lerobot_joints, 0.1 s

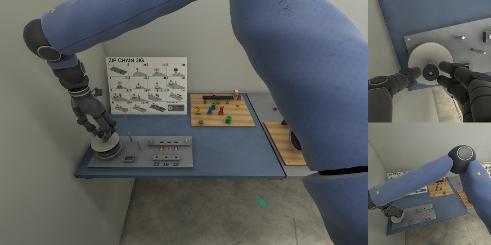R joints 117 -7 -108 96 -66 24 -55, 618 281 123, 0 0 -100, -35 -94 0, 31, tips 0 -27 177, 15 27 178, -15 26 178. Torso joints 554. Base. Head -5 43. Camera 139 -8 596, 73 -7 -68, -9 -100 0
{"j1.pos": 116.6, "j2.pos": -6.9, "j3.pos": -107.6, "j4.pos": 96.3, "j5.pos": -66.2, "j6.pos": 23.7, "j7.pos": -55.4, "grip.pos": 20, "thumb_x.pos": 0.0, "thumb_y.pos": -27.3, "thumb_z.pos": 176.7, "index_x.pos": 15.2, "index_y.pos": 26.6, "index_z.pos": 177.6, "middle_x.pos": -15.2, "middle_y.pos": 26.1, "middle_z.pos": 178.2, "t1.pos": 554.3, "forward.pos": 0.0, "left.pos": 0.0, "turn_left.pos": 0.0, "pan.pos": -5.2, "tilt.pos": 42.6}

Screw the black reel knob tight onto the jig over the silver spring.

{"j1.pos": 116.2, "j2.pos": -6.8, "j3.pos": -107.3, "j4.pos": 96.2, "j5.pos": -66.6, "j6.pos": 23.5, "j7.pos": -53.1, "grip.pos": 14, "thumb_x.pos": 0.0, "thumb_y.pos": -22.5, "thumb_z.pos": 176.7, "index_x.pos": 15.2, "index_y.pos": 22.6, "index_z.pos": 177.6, "middle_x.pos": -15.2, "middle_y.pos": 21.2, "middle_z.pos": 178.1, "t1.pos": 554.3, "forward.pos": 0.0, "left.pos": 0.1, "turn_left.pos": 0.0, "pan.pos": -5.1, "tilt.pos": 42.7}
